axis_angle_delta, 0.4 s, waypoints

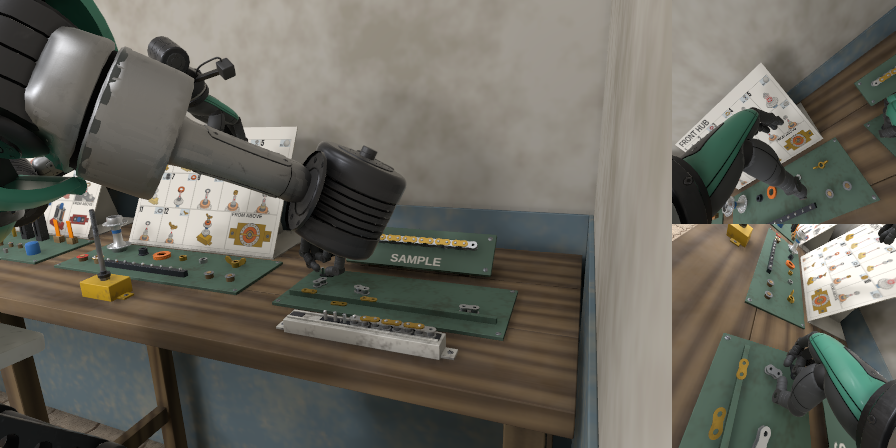R 565 -181 23, -1 0 -100, 32 95 0, 8, tips 17 31 107, 18 63 108, 6 43 74, -10 40 66, -21 39 59. L 590 25 223, 0 0 -100, -100 0 0, 96, tips 15 12 123, 21 -106 124, 4 -106 125, -13 -107 122, -28 -104 102. Base. Camera -210 -598 370, 86 43 -28, 43 -90 -6

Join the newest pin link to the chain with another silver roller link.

right position: -0.8 0.2 -1.7; rotation: 0.06 -0.98 0.17 0.7; gripper: 0.8; thumb: 0.0 0.1 0.1; index: 0.0 -0.1 0.0; middle: 0.0 0.0 0.0; ring: 0.0 0.0 0.0; little: 0.0 0.0 0.0
left position: 0.0 0.0 0.0
base: 0.0 0.0 0.0
